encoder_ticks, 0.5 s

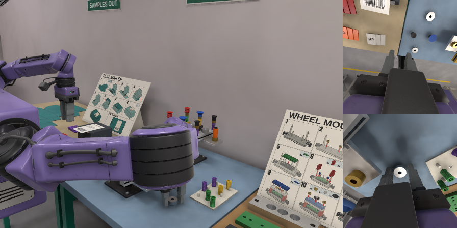R joints 129 68 44 119 -55 -90 3, 435 -299 17, 0 0 -100, 93 -37 0, 40. L joints 116 63 90 130 -23 -124 114, 352 193 171, 0 0 -100, 3 -100 0, 28. Torso joints 677. Base. Camera -80 -779 477, 69 67 -27, 70 -71 4
3511,2823,2553,3403,1417,1022,2081,40,3373,2764,3067,3532,1790,642,3349,28,677,0,0,2048

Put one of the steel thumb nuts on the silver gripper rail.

3509,2823,2550,3404,1411,1029,2085,0,3373,2763,3067,3532,1790,642,3349,28,677,0,0,2048
